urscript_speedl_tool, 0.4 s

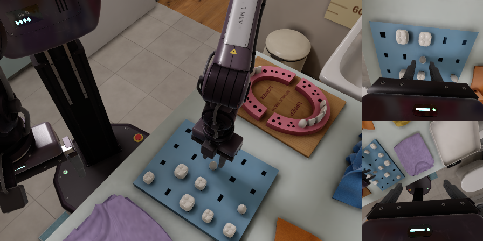R -225 499 218, 1 100 0, -87 1 -49, 110. L 76 757 407, 0 100 0, 83 0 -56, 36. Base. Camera 831, -1 82 57, 100 1 0

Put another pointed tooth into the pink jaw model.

speedl(in_tool([0.001, -0.001, 0.000, 0.00, 0.00, 0.00]), a=5) # right
rq_move(0) # right
speedl(in_tool([0.000, 0.000, 0.023, 0.00, 0.00, 0.00]), a=5) # left
rq_move(172) # left
set_base([0.000, 0.000, 0.000])
